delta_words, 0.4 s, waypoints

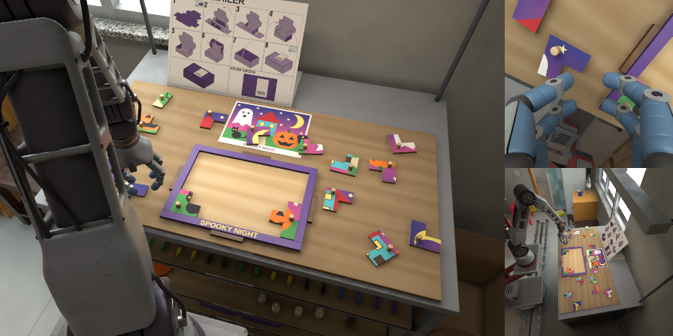R -267 714 532, 0 100 1, 96 0 29, 32, tips 19 -24 147, 18 24 146, -18 24 146, -18 -24 146. Base. Camera 1677, -1 78 63, 100 1 0

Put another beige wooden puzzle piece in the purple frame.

R left 138 down 3 away 78 cw 4 open 1t500500500i500500500m500500500r500500500
